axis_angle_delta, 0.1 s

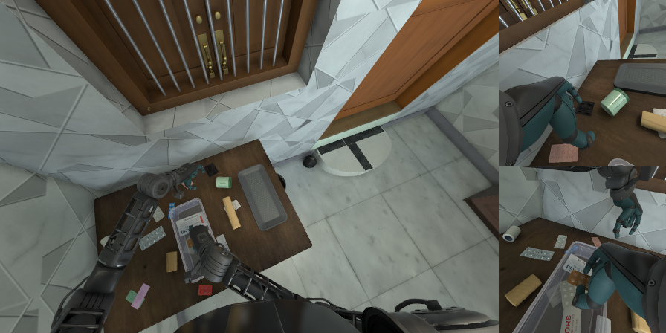R 203 219 867, -15 37 -92, 94 33 -3, 16, tips 18 25 107, 18 67 107, 6 43 68, -10 41 60. L 457 201 882, -9 -17 -98, -90 44 1, 44, tips 15 -6 120, 15 -87 121, 7 -43 74, -10 -40 67. Base. Head -6 69. Camera 216 -6 1604, 36 -4 -93, -10 -99 0

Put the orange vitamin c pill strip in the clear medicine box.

right position: -0.1 0.2 -0.5; rotation: -0.14 0.06 0.99 0.2; gripper: 1.3; thumb: -0.1 0.1 -0.2; index: 0.0 -0.3 -0.1; middle: 0.0 0.0 0.0; ring: 0.0 0.0 0.0
left position: 0.0 0.0 0.0; gripper: 4.4; thumb: 0.0 0.0 0.0; index: 0.0 0.0 0.0; middle: 0.0 0.0 0.0; ring: 0.0 0.0 0.0
base: 0.0 0.0 0.0
head: 0.0 -0.1
